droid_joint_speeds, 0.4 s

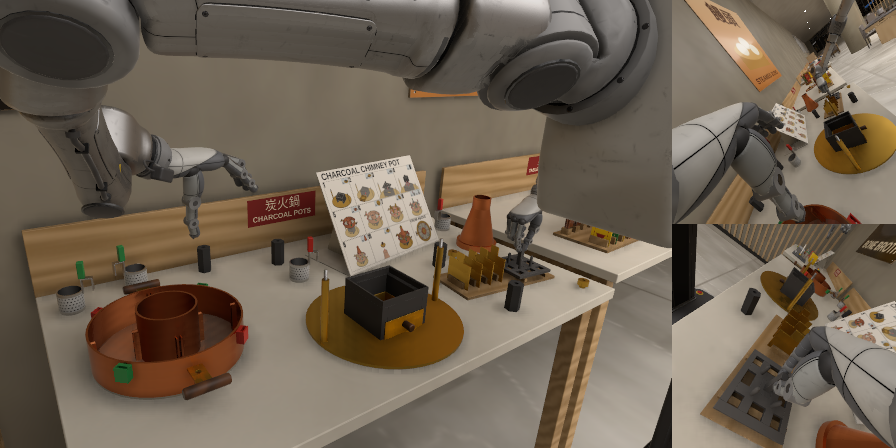R joints 30 69 -68 57 -40 60 61, 504 -501 80, 0 0 -100, 14 99 0, 0, tips 17 40 134, 17 62 135, 7 47 76, -11 43 68. L joints 49 90 -84 97 -1 45 62, 543 359 320, 14 -40 -90, -30 85 -43, 104, tips 8 15 130, 25 -117 132, 7 -118 133, -11 -118 129. Torso joints 860. Base. Camera -199 653 577, 76 -55 -34, -57 -82 3

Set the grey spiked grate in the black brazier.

[0.03, 0.12, 0.01, 0.17, -0.03, 0.00, 0.10, 1.00, 0.000, 0.000, 0.000, 0.000, 0.000, 0.000, 0.000, 0.001, -0.011, 0.000, 0.002, -0.009, 0.00, 0.00, 0.00, 0.00, 0.00, 0.01, 0.00, 0.00, 0.000, 0.000, 0.000, 0.000, 0.000, 0.000, 0.000, 0.000, 0.000, 0.000, 0.000, 0.000, 0.000, 0.000, 0.000, 0.000]
